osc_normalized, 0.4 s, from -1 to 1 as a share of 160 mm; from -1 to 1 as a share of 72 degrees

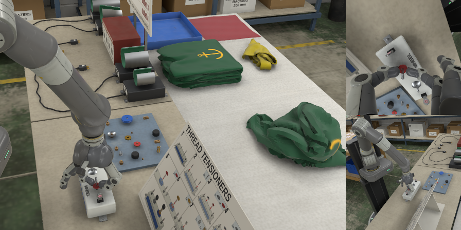R 406 116 933, 0 0 -100, -96 28 0, 14, tips 0 -21 158, 30 94 176, 0 17 160, -30 95 176. Base. Camera 604 -798 1872, 2 81 -59, 100 1 5

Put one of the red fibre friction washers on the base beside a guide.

[0.000, 0.000, -0.063, 0.000, 0.000, 0.000, 0.82, 0.000, -0.043, 0.019, 0.000, 0.000, 0.000, 0.000, 0.069, 0.037, 0.000, 0.000, 0.000, 0.000, 0.000, 0.000]
